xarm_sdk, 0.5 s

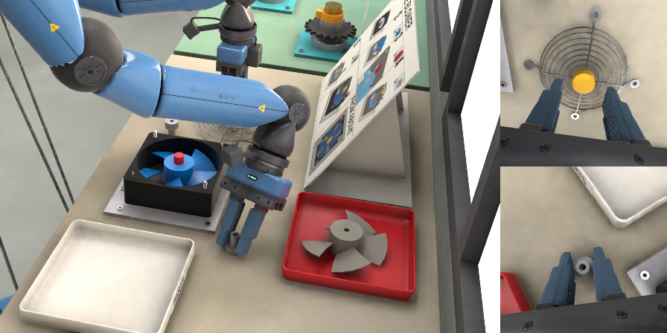R 460 -178 20, -32 -48 -82, -83 55 0, 25. L 453 186 74, 0 0 -100, 29 96 0, 50. Base. Camera 435 -988 746, 4 81 -58, 100 -1 6
right.set_servo_cartesian([459.9, -177.7, 20.0, 180.0, -35.2, -123.6])
right.set_gripper_position(226)
left.set_servo_cartesian([453.2, 186.0, 73.6, 179.9, 0.1, 163.1])
left.set_gripper_position(448)
base.move(0.0, 0.0, 0.0)

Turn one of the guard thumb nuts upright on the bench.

right.set_servo_cartesian([461.1, -178.8, 68.4, 180.0, -35.0, -123.6])
right.set_gripper_position(182)
base.move(0.0, 0.1, 0.0)
